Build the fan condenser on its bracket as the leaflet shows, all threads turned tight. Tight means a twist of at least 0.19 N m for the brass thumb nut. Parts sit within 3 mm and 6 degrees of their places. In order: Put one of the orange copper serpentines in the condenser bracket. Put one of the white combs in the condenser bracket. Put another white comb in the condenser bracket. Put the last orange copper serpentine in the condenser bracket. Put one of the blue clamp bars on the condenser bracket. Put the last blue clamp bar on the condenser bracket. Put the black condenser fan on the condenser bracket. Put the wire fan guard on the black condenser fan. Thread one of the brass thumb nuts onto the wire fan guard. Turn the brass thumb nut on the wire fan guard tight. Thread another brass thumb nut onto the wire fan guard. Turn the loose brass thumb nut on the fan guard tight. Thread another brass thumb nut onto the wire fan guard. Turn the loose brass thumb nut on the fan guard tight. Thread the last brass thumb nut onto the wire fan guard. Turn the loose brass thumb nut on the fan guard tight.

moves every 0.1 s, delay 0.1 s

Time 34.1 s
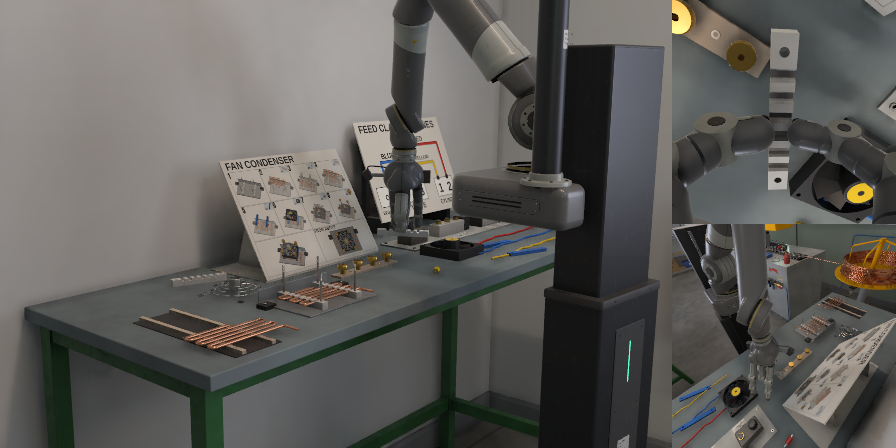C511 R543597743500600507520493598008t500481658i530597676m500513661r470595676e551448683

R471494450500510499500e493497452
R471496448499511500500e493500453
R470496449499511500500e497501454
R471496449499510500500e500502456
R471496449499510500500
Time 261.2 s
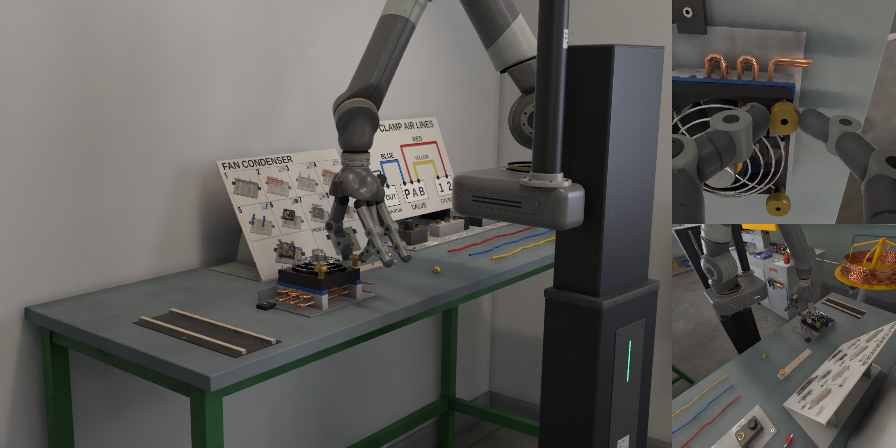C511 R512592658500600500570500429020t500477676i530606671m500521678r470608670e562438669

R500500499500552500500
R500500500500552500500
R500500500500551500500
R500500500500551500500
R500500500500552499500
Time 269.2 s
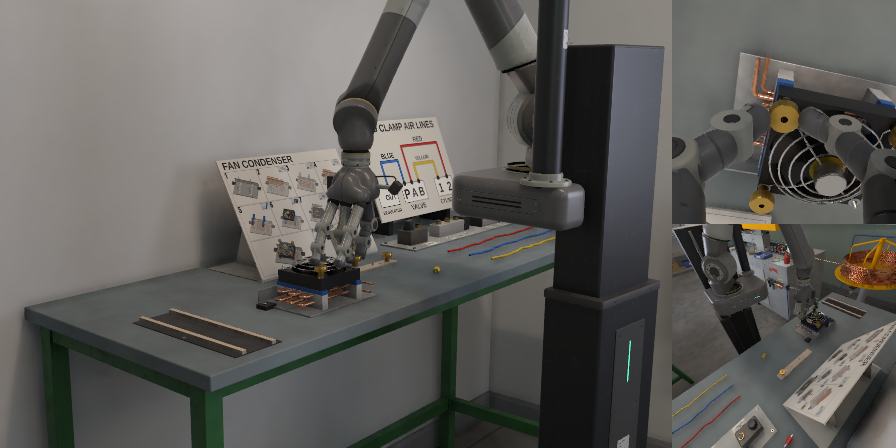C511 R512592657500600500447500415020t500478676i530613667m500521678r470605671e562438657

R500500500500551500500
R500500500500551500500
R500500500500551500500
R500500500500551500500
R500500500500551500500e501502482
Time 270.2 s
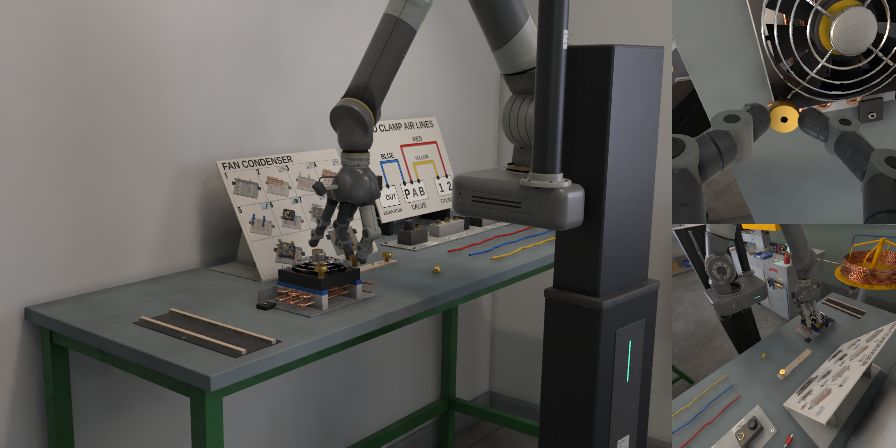C511 R512592657500600500453500588019t500478676i530613666m500521678r470605671e562440640

R500500500501551500500e501506476
R500500500501551500500
R500500500500551500500
R500500500500551500500
R500500500500551500500e501512472
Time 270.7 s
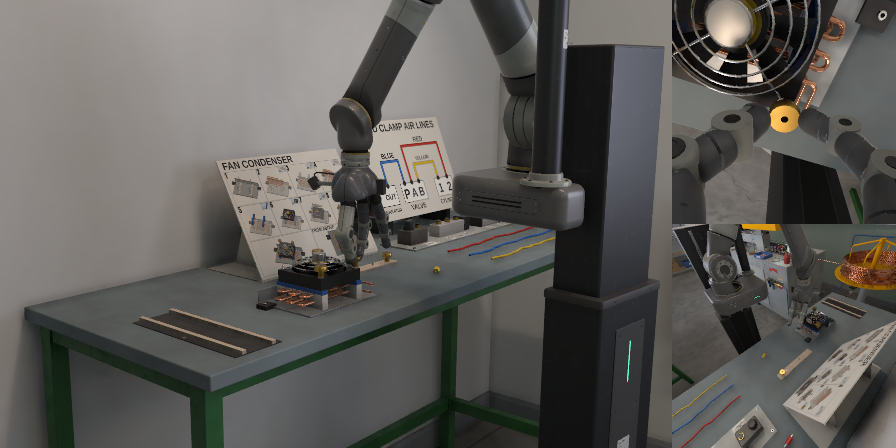C511 R512592657500600500550500587019t500478676i530613666m500521678r470605671e562443628

R500500500500547500500
R500500500501528500500
R500500500501509500500
R501500500500501500500
hold
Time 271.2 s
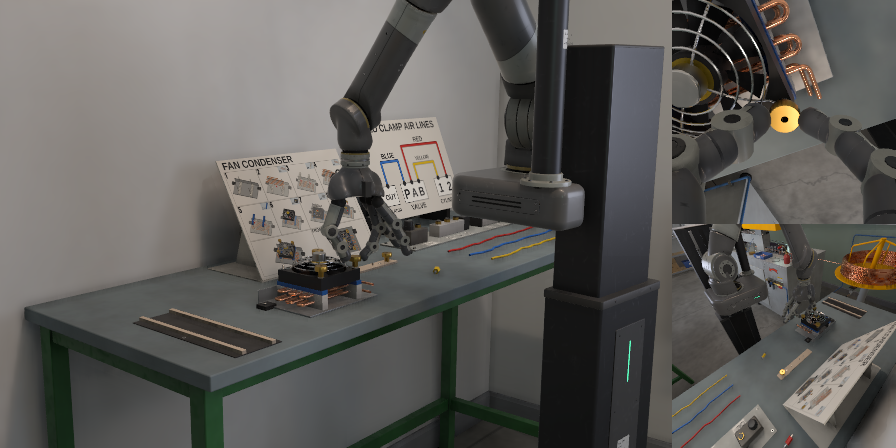C511 R512592657500600500593500538019t500478676i530613666m500521678r470605671e563448617

Rt500504499m500494499
R500499500t500501500m500498500
R500498500t500499500m500501500
R501497500t500498500m500502500
R501497500500496500500t500496499m500503499e502493511
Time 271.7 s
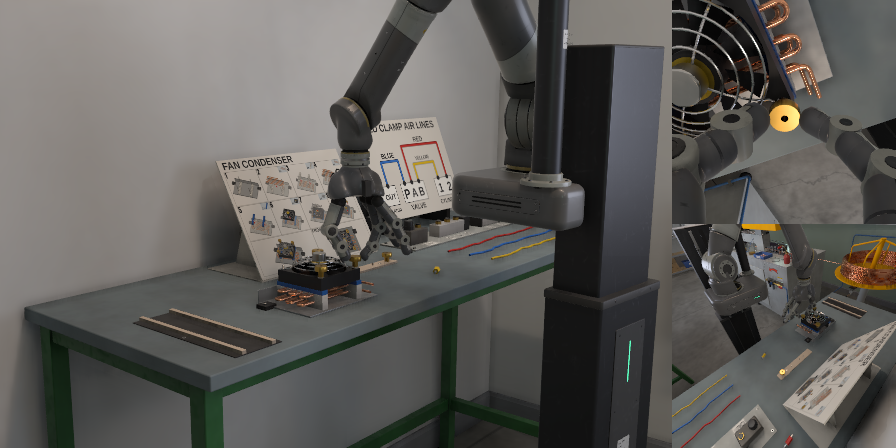C511 R512592657500600500592500538022t500477676i530613666m500522679r470605671e563448618

R500499500500479500500t500497500e500488524
R500500501500460500500t500497500i500503498r500505497
R500499501500451500500i500507495r500511493
R500499500500450500500t500499500r500515490
R500500500500449500500i500506495r500514490
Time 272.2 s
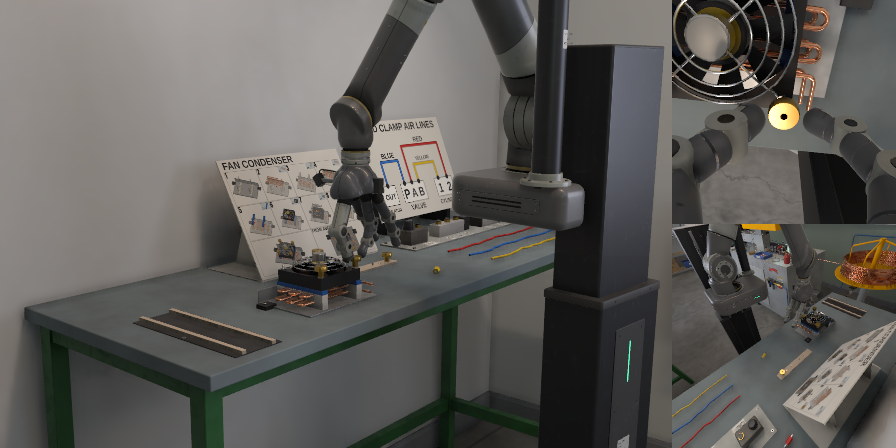C511 R512591657500600500553500585028t500473676i530617664m500525678r470611667e563442629

R500500500500449500500i500506494
R500500501500449500500i500505496r500506495
R500499500499449500500
R500499500499449499500i500502498
R500500500500450500500
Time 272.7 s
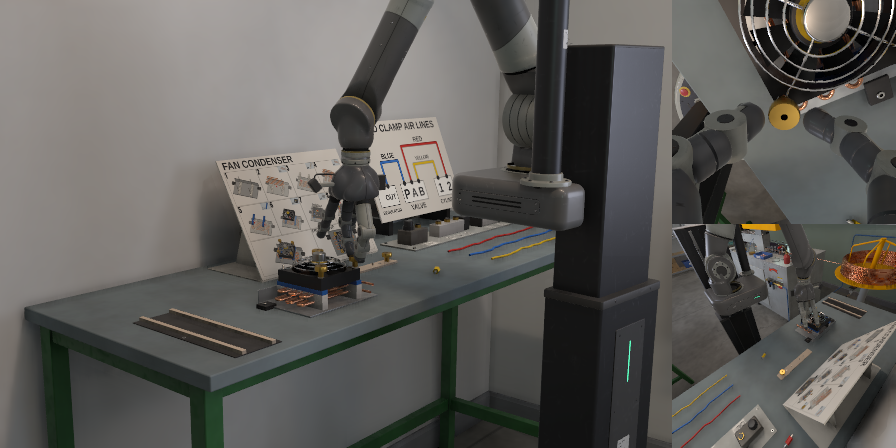C511 R512591657500600500456500590028t500473676i530625657m500525678r470624658e563439641

R501500500500450500500i500501499e500498512
R501500500500449500500
R500500501500449500500i500503497
R500500501500450500500i500504497
R500500500500450500500
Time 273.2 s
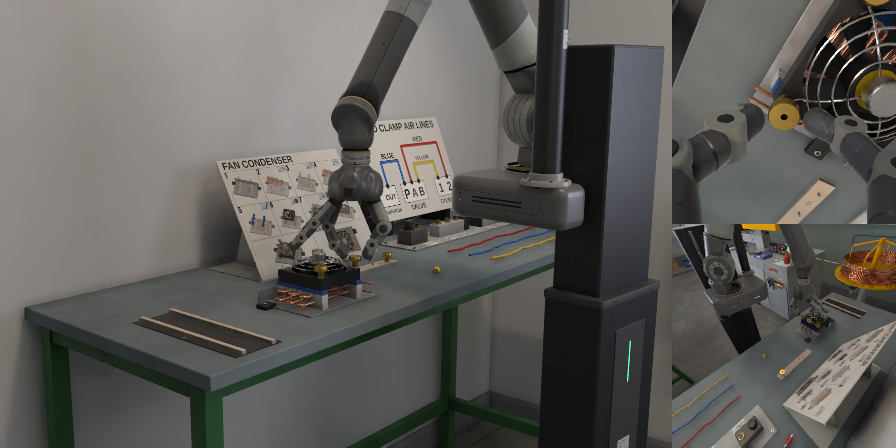C511 R512591657500600500401500512028t500473676i530622660m500525678r470624657e563438649

R500500500500449500500i500503497
R500500500500449499500
R500499501500450499500
R500500500500449500500e500500510
R500500500499449500500
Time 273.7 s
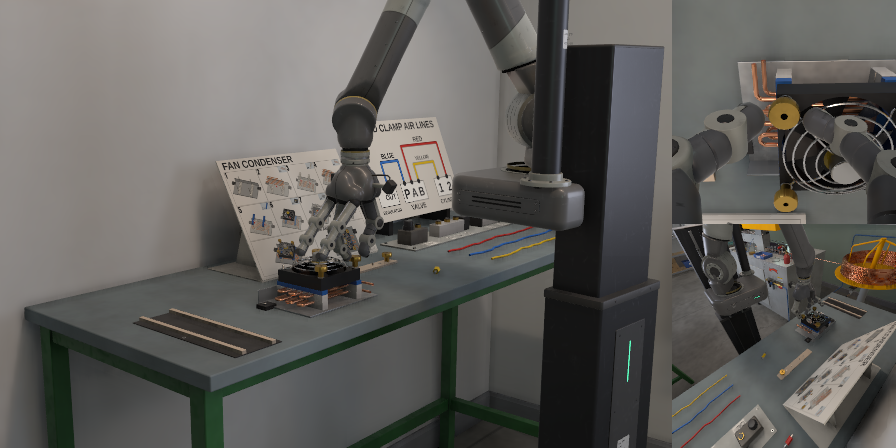C511 R512591657500600500429500430028t500473676i530625657m500525678r470624657e563437657

R500500500500449500500
R500500501500450500500
R501500500500450500500
R500500500500449500500
R500500500500449500500
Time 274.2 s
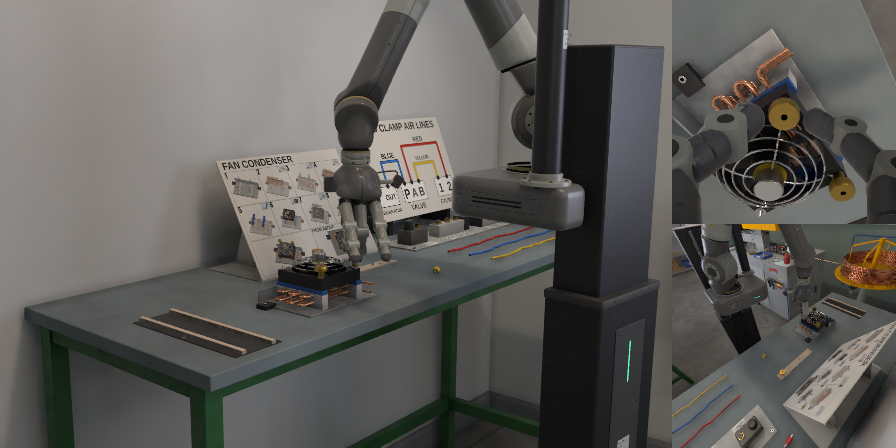C511 R512591657500600500521500402028t500473676i530625657m500525678r470624657e563437664

R500500500500449500500e499501511
R500500500500450500500
R500500500500452500500
R500500500500469500500
hold
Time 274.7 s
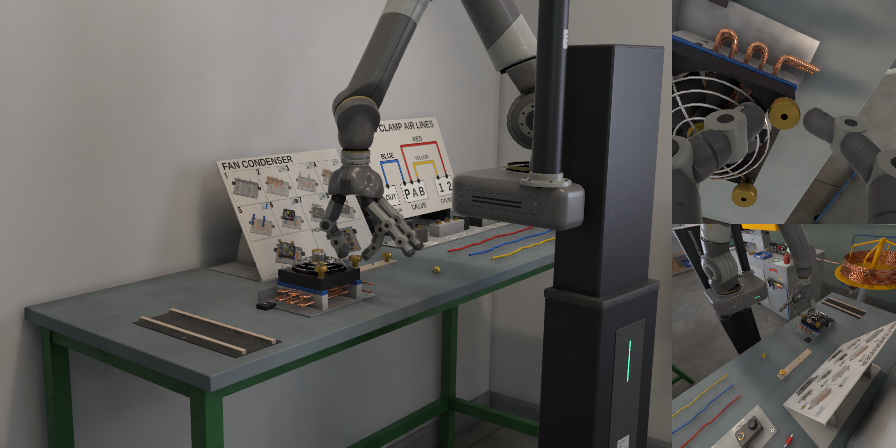C511 R512591657500600500593500463028t500473676i530625657m500525678r470624657e562438671

hold
hold
R500501501500500500500t500504500m500497500
R500503501t500506500m500495500
R500503500
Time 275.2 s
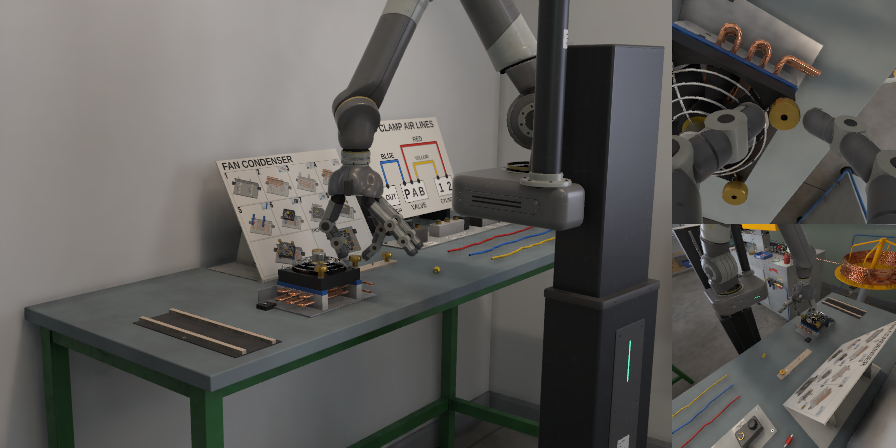C511 R512591657500600500596500472027t500474676i530625657m500525678r470624657e562438672

Rt500505500m500495500
Rt500501499m500498499
R501500500500504500500t500504499i500496504m500494498r500496503
R501500500500522500500t500504498i500493506r500493506
R500500500500542500500t500505498i500493506m500493498r500492506e500499487
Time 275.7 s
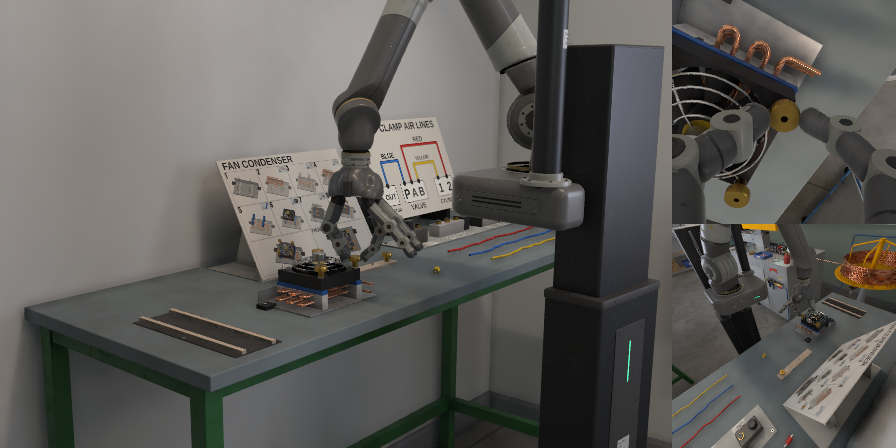C511 R512592657500600500594501465020t500478676i530624658m500521678r470622659e562439672

R500500500500550500500i500492506m500494498r500493506
R500500500499551500500i500492506r500492506
R500500500499551500500i500492506r500493505
R500500500500551500500i500492505r500492505
R500500500500551500500r500493504e500499483
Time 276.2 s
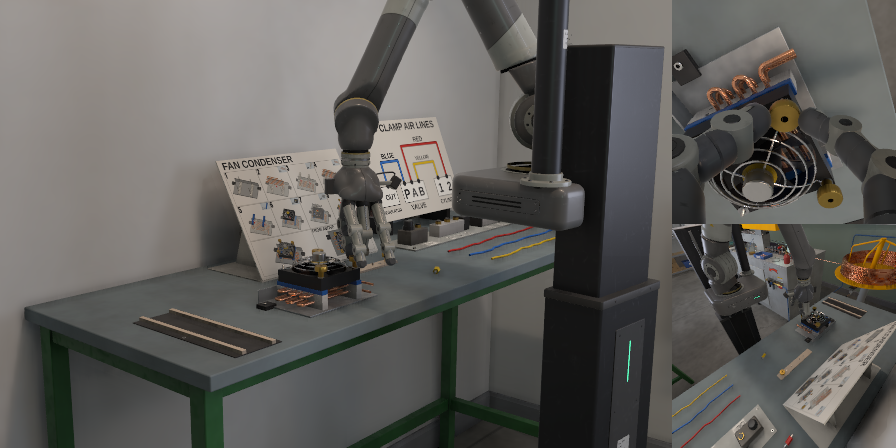C511 R512592657500600500524500403019t500478676i530612667m500521678r470611667e562438665

R500500500500551500500
R500500500500551500500i500496502r500497502
R500500500500551500500
R500500500500551500500
R500500500500551500500
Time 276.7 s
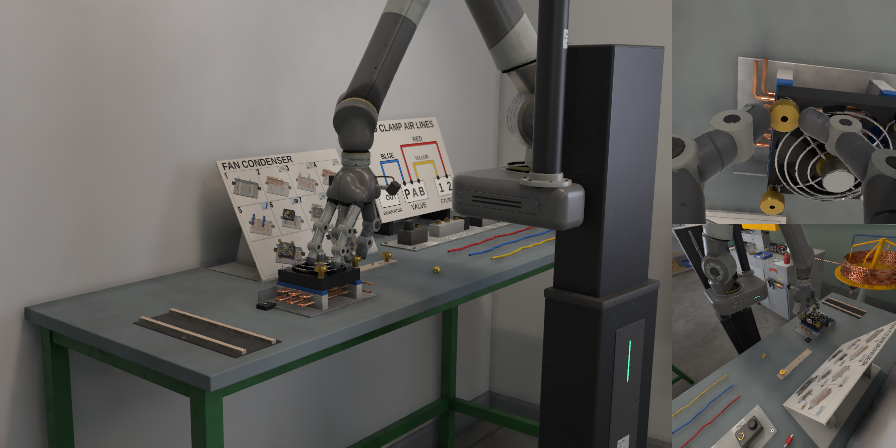C511 R512592657500600500431500428019t500478676i530605671m500521678r470605671e562438657

R500500500500551500500
R500500500500551500500
R500500500500551500500
R500500500500551500500e500502483
R500500500500550500500
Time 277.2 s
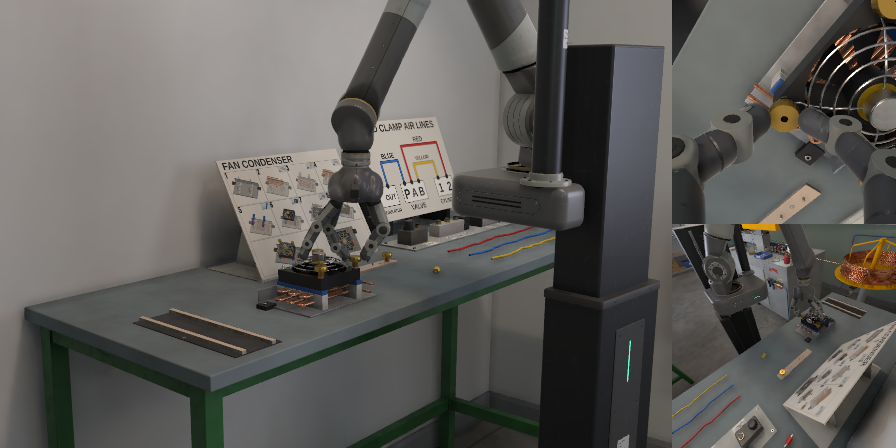C511 R512592657500600500400500509019t500478676i530604671m500521678r470605671e562438650

R500500500500550500500
R500500500500551500500
R500500500500551500500
R500500500500551500500e501505480
R500500500500551500500
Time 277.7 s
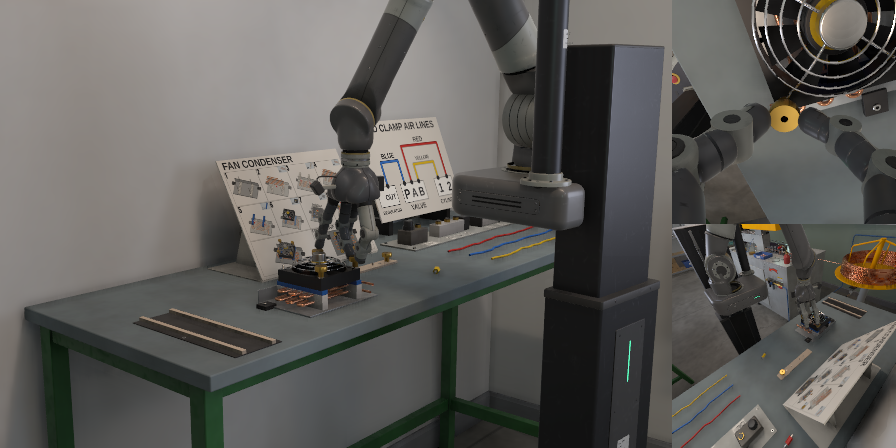C511 R512592657500600500463500593019t500478676i530604671m500521678r470605671e562439641

R500500500500551500500
R500500500500551500500
R501500500500551500500
R500500500500551500500
R500500500500551500500e500511472
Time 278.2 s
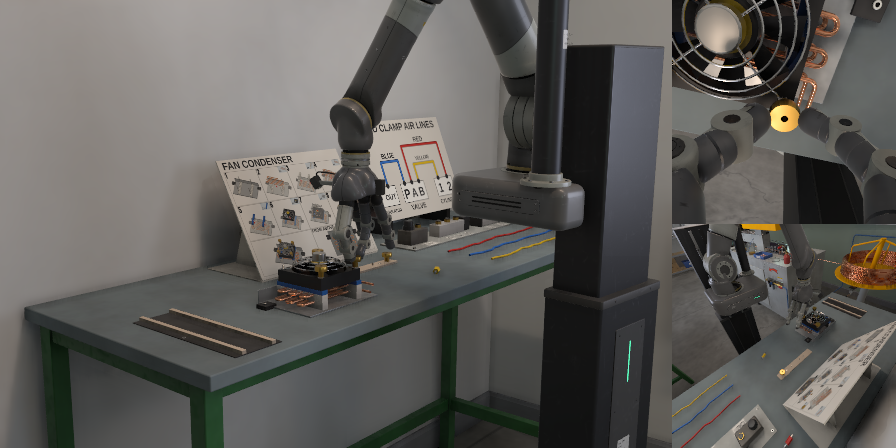C511 R512592657500600500558500581019t500478676i530604671m500521678r470605671e563443630

R500500500501547500500
R500500500501528500500
R500500500500509500500
hold
hold
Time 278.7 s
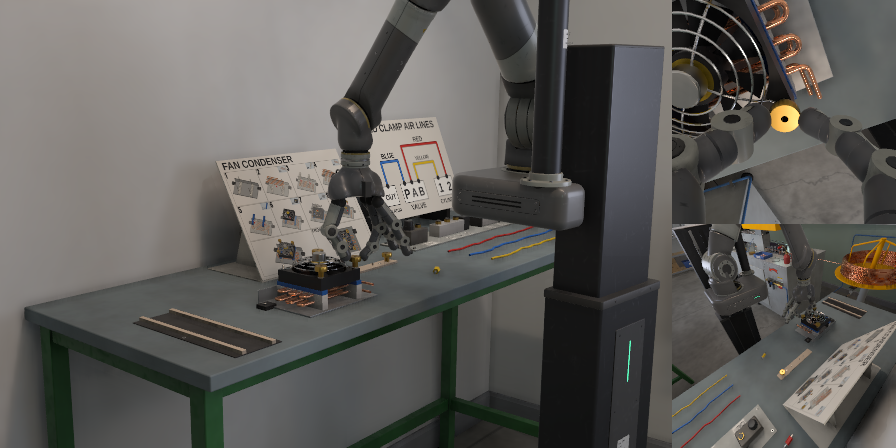C511 R512592657500600500593500537019t500478676i530604671m500521678r470605671e563447619

R501499500t500503499m500495498
R501498500t500501500m500498500
R500497500t500499500m500501500
R500497500500496500500t500498500m500503500
R500499500500478500500t500497500m500503500
